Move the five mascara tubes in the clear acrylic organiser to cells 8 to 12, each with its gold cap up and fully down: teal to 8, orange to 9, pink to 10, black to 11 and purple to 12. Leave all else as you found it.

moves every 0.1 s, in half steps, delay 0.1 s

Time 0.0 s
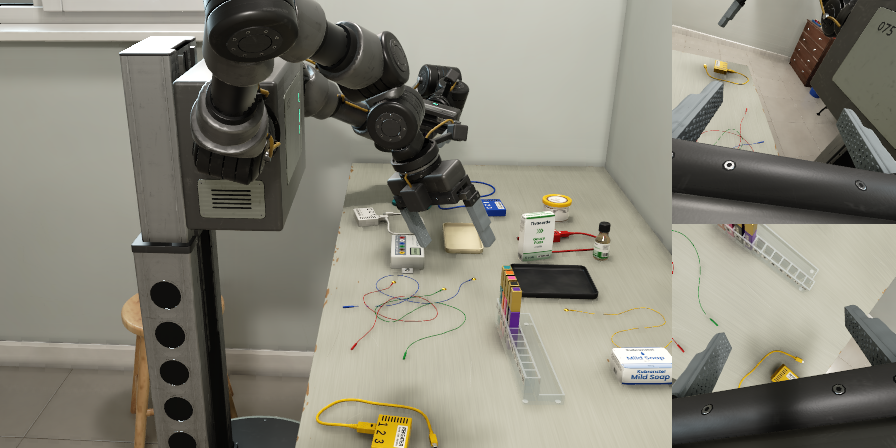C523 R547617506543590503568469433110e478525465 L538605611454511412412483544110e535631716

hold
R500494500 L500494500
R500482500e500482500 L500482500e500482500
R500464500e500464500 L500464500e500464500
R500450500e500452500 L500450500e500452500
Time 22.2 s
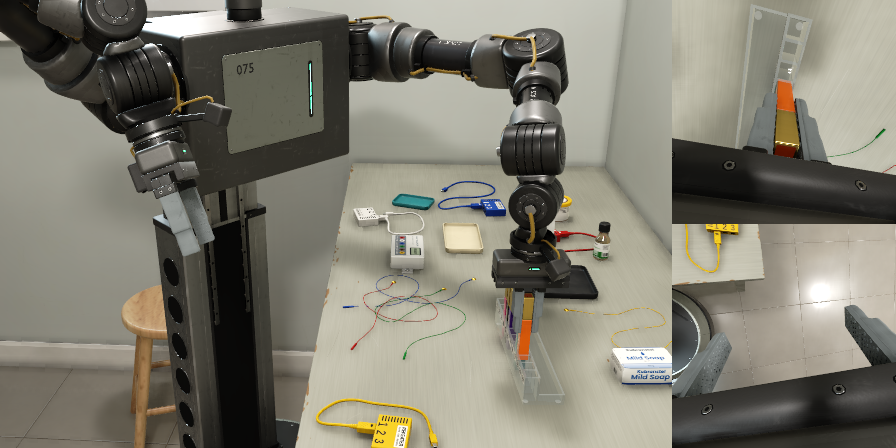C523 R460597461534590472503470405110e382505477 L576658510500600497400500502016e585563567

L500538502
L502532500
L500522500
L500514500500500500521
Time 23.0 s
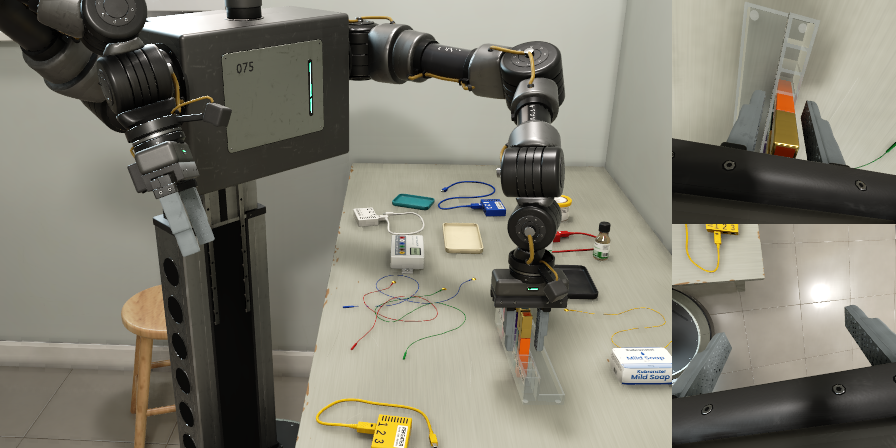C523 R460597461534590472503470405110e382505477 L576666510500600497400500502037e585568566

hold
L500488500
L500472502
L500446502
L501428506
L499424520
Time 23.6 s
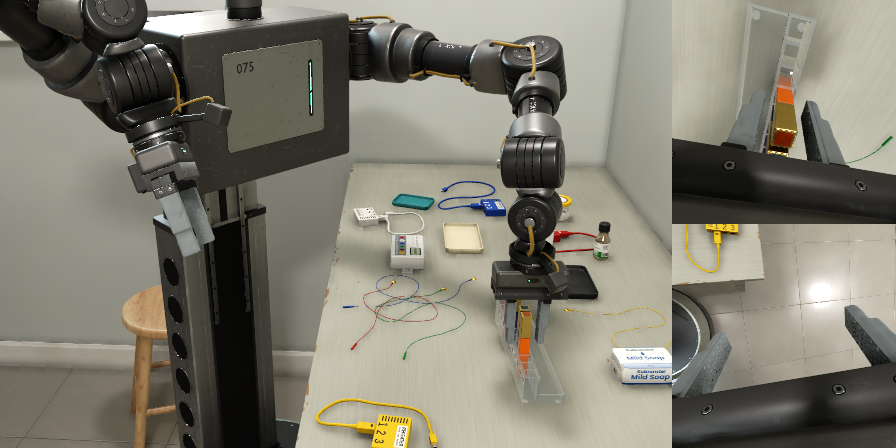C523 R460597461534590472503470405110e382505477 L576659510500600497400500502037e586562568

L501434538
L502458567
L501478587
L502494597
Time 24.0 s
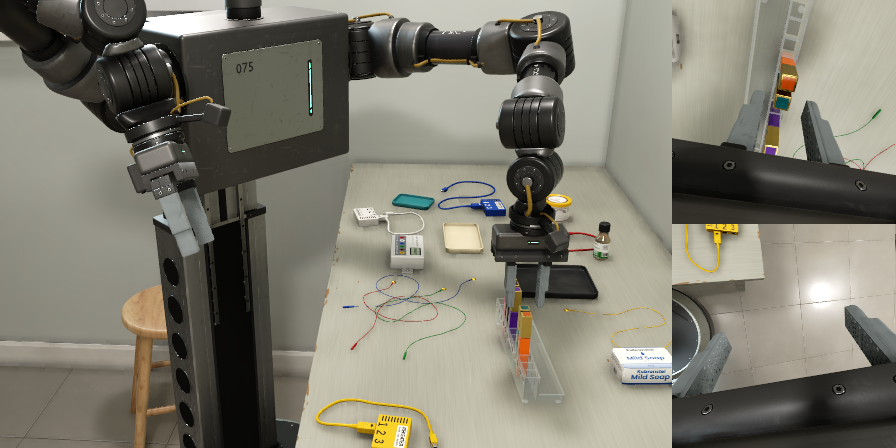C523 R459597461534590472503470405110e382505477 L576647520500600496400500502037e593556579

L502498593
L500500579
L500500561
L501500542
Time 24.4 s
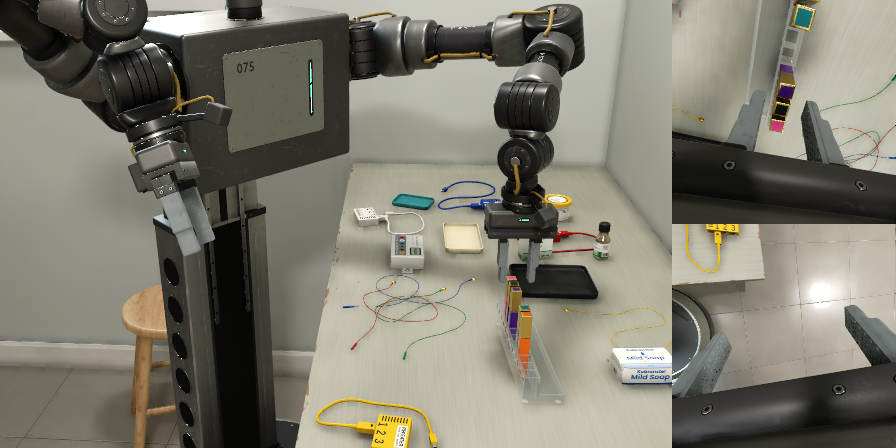C523 R460597461534590472503470405110e382505477 L577647537500600496400500502037e600555592

L501500526
L500500514
hold
hold
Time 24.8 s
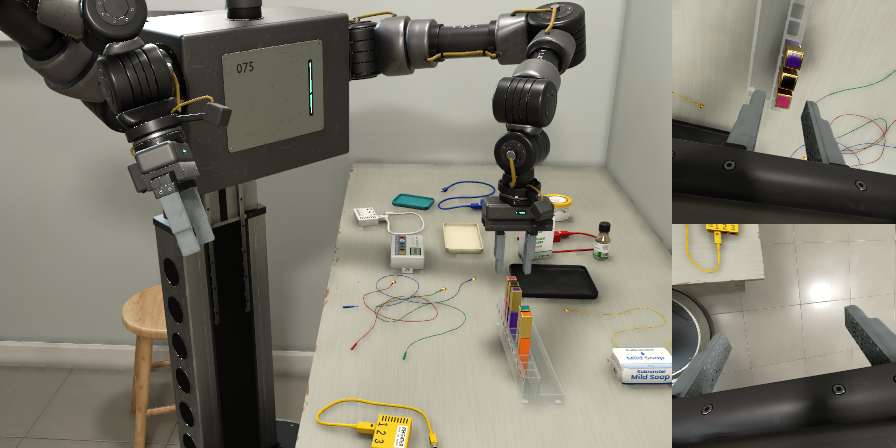C523 R460597461534590472503470405110e382505477 L577647542500600497400500502037e601555595

hold
L500508500
L500518500500500500492
L500536500e501518496
L500548500e499526492
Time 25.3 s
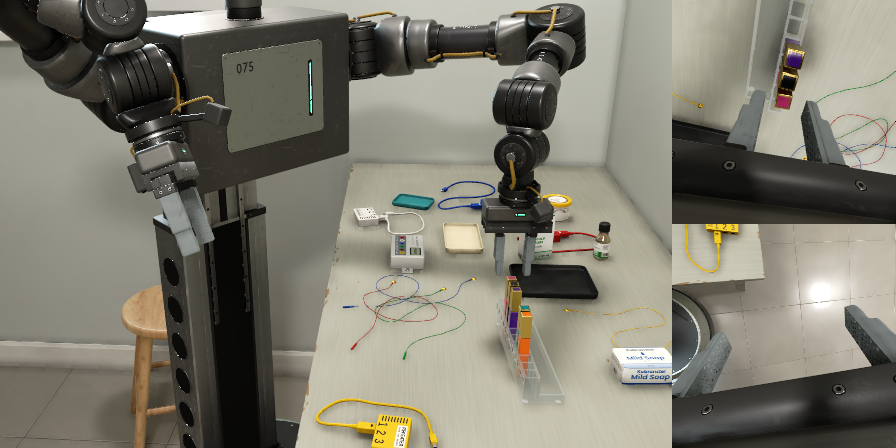C523 R460597461534590472503470405110e382505478 L577649542500600497400500502029e601557594

L500558502
L500556500
L500552500
L500540500
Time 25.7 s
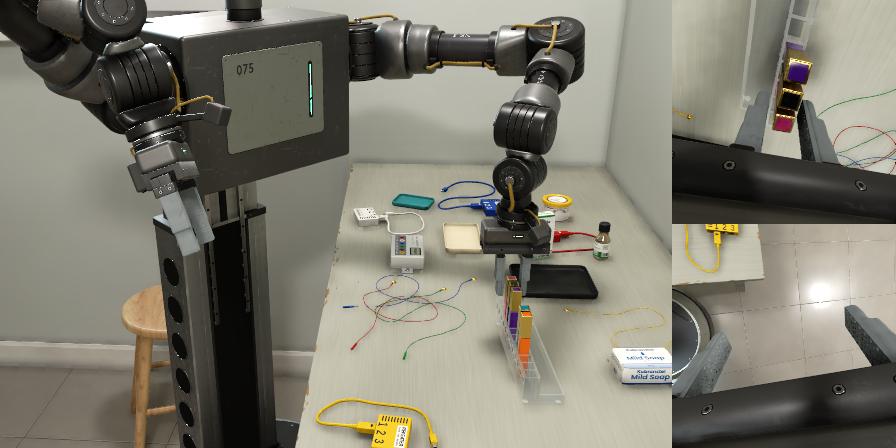C523 R460597461534590472503470405110e382505478 L577660542500600497400500502029e601564592

L500528500
L500516500
hold
hold
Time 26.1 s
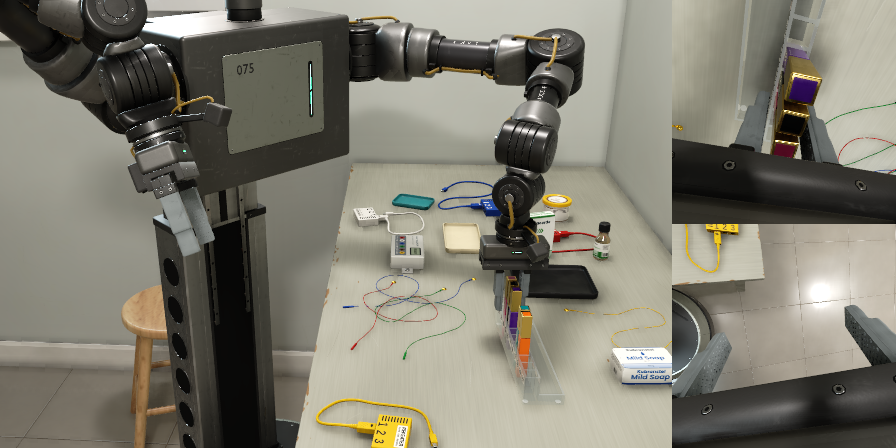C523 R460597461534590472503470405110e382505478 L577665541500600497400500502029e600567592

hold
L500500500500500500472
hold
hold
hold
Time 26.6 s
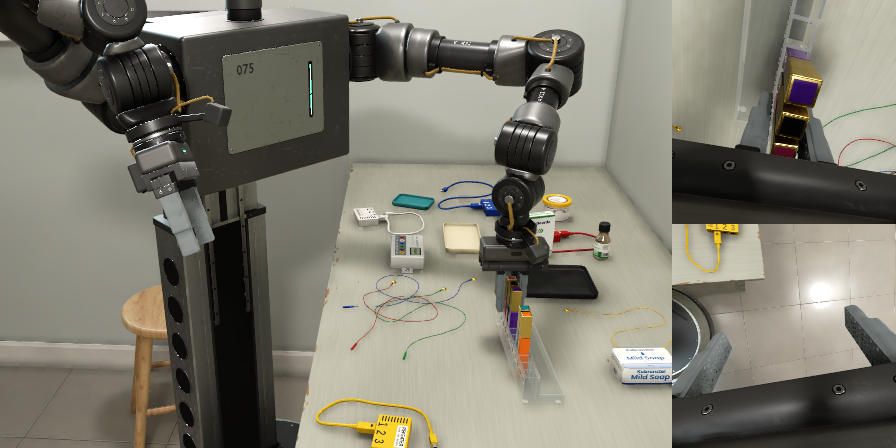C523 R460597461534590472503470405110e382505478 L577666541500600497400500502016e600567592

hold
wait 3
L500484502
L500464502
L500438500
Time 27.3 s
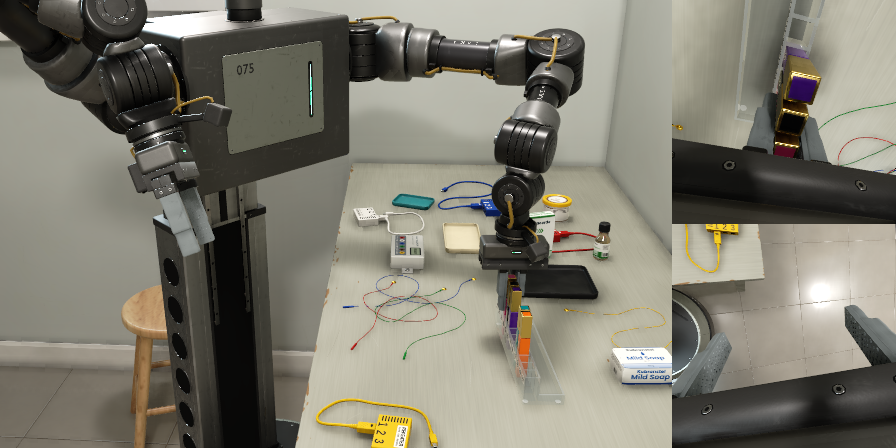C523 R460597461534590472503470405110e382505478 L577663542500600497400500502016e601565593

L498422500
L488428500
L476448501
L461472491e487474476
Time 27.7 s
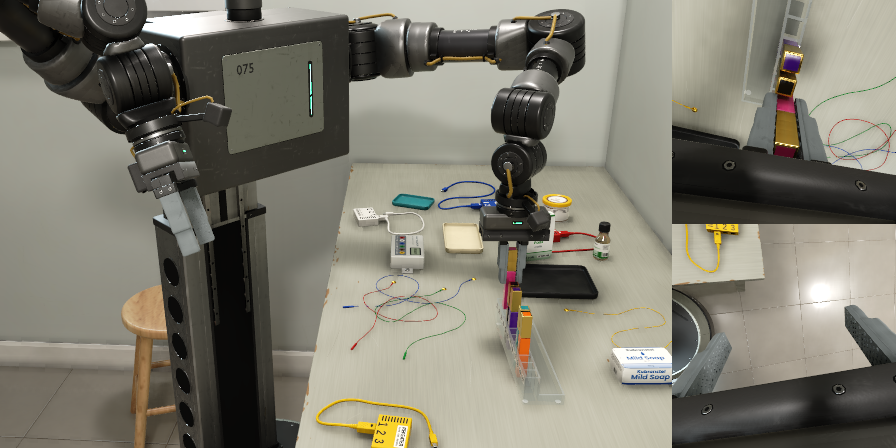C523 R460597461534590472503470405110e382505478 L575650542500600496400500502016e601557594

L453486474
L461496441
L479498409
L492500388
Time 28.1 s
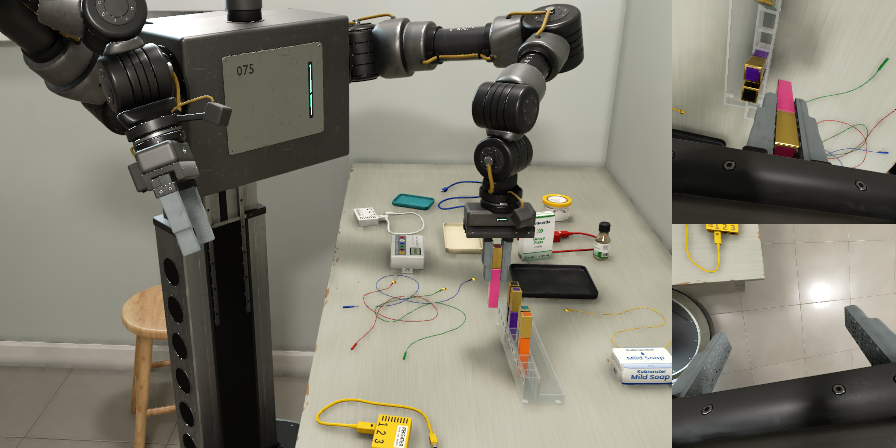C523 R460597461534590472503469405110e382505478 L568648531500600497400500502016e595555582

L499500381
L504502388
L510504405
L528510435
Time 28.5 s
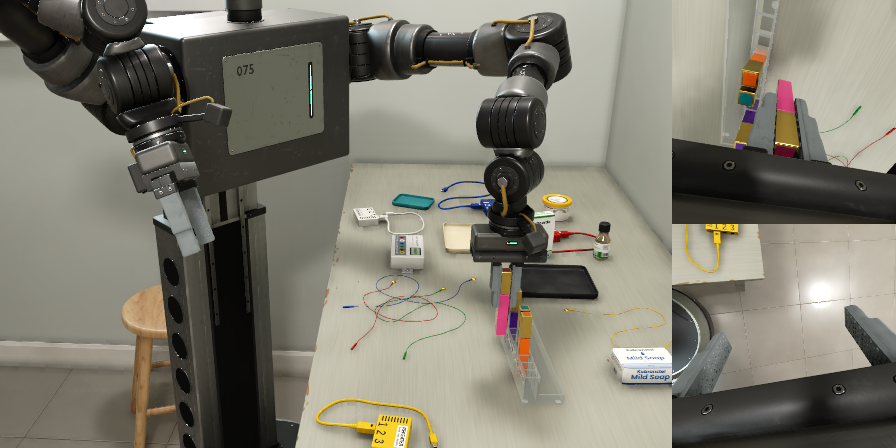C523 R460597461534590472503470405110e382505478 L568648510499600498400499502016e584557566

L545516461
L546518486
L535512496
L518506502
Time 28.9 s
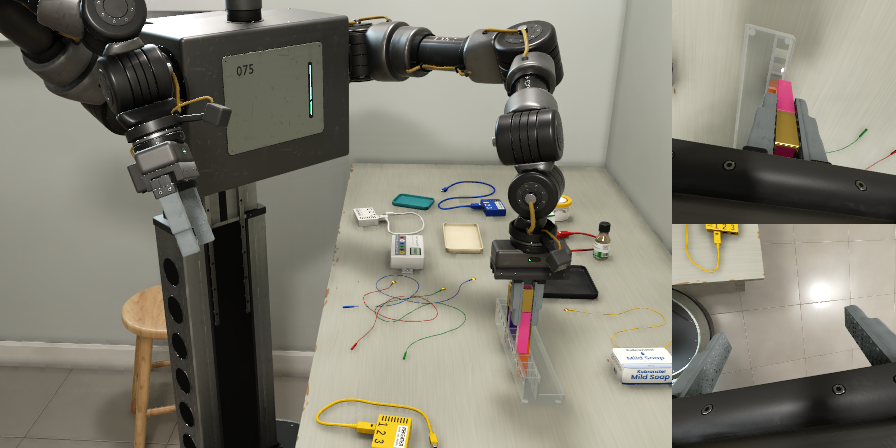C523 R460597461534590472503470405110e382505478 L576651505500600497400500502016e582560564

hold
hold
hold
hold
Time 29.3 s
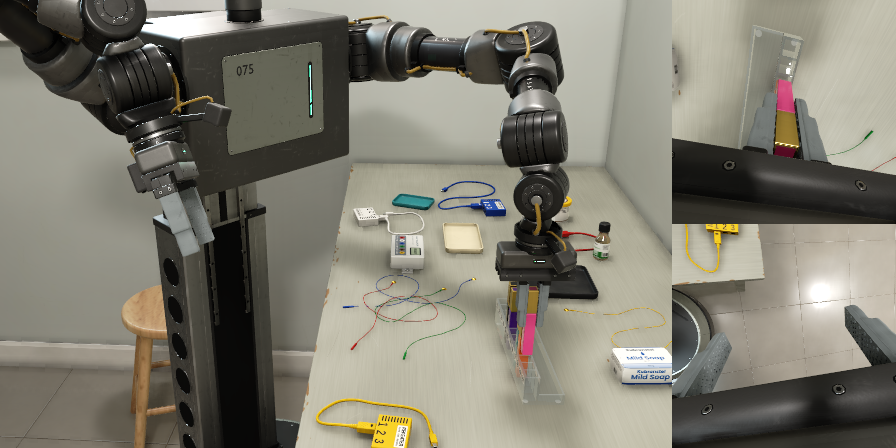C523 R460597461534590472503470405110e382505478 L576651505500600497400500502016e582560564

L500502500
L500506500
L500510500
L500510500
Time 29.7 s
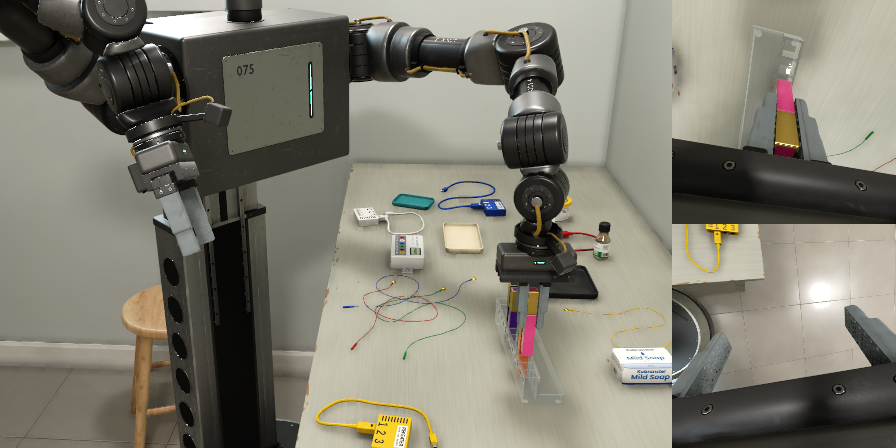C523 R460597461534590472503470405110e382505478 L576652505500600497400500502016e582560564

L500510500
L500512500
L500512502
L500512502
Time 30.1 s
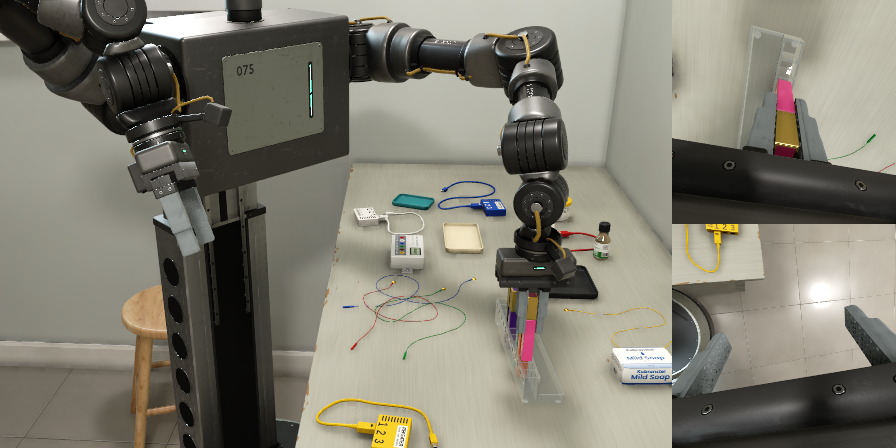C523 R460597461534590472503470405110e382505478 L576655505500600497400500502016e582562563

L500508500
hold
hold
hold
L500506500
